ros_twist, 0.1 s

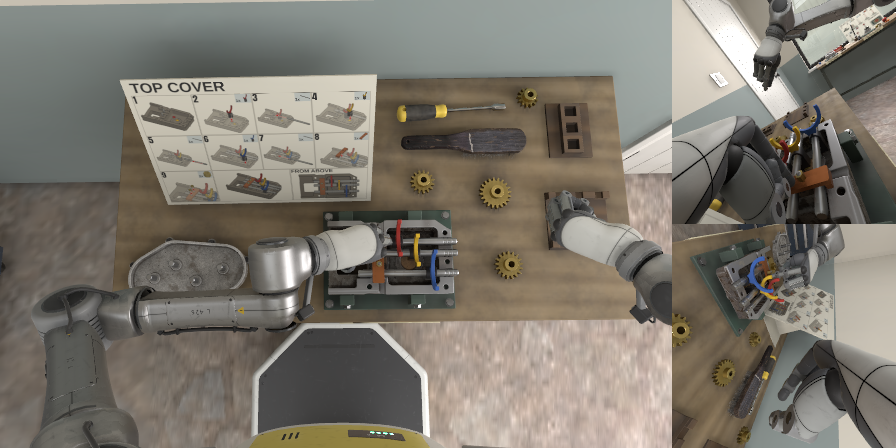R 458 -392 195, 71 -17 -68, 21 98 -3, 6, tips 16 35 134, 17 67 136, 7 47 80, -11 44 71. L 390 -71 90, 7 -33 -94, -30 89 -33, 0, tips 22 -48 87, 19 -51 134, 6 -47 80, -11 -43 72. Base. Camera 273 -6 1051, 18 1 -98, -1 -100 -1

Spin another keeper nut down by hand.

right_twist: {linear: {x: 0.000, y: 0.000, z: 0.000}, angular: {x: 0.00, y: 0.00, z: 0.00}}
right_gripper: {position: 0.007}
right_thumb: {thumb_x: 0.000, thumb_y: 0.000, thumb_z: 0.000}
right_index: {index_x: 0.000, index_y: 0.000, index_z: 0.000}
right_middle: {middle_x: 0.000, middle_y: 0.000, middle_z: 0.000}
right_ring: {ring_x: 0.000, ring_y: 0.000, ring_z: 0.000}
left_twist: {linear: {x: -0.002, y: -0.022, z: 0.002}, angular: {x: 0.00, y: 0.00, z: 0.00}}
left_gripper: {position: 0.000}
left_thumb: {thumb_x: 0.000, thumb_y: 0.000, thumb_z: 0.000}
left_index: {index_x: 0.000, index_y: 0.000, index_z: 0.000}
left_middle: {middle_x: 0.000, middle_y: 0.000, middle_z: 0.000}
left_ring: {ring_x: 0.000, ring_y: 0.000, ring_z: 0.000}
cmd_vel: {linear: {x: 0.000, y: 0.000}, angular: {z: 0.00}}
